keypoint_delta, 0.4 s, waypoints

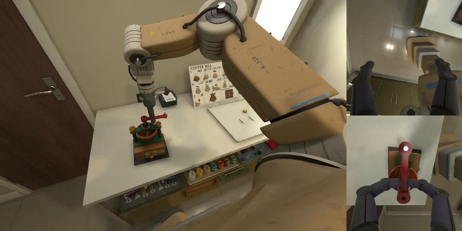R -93 378 396, 1 100 -1, 31 -2 -95, 9, tips 0 -13 129, 0 12 130. L -415 152 -17, 0 100 0, 81 0 58, 126, tips 0 75 146, 0 -74 147. Base. Head -36 42. Camera 590, 0 67 74, 100 0 0

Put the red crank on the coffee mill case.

R500520499503500492498501508t500510494i500483490 L500500500 B500500500
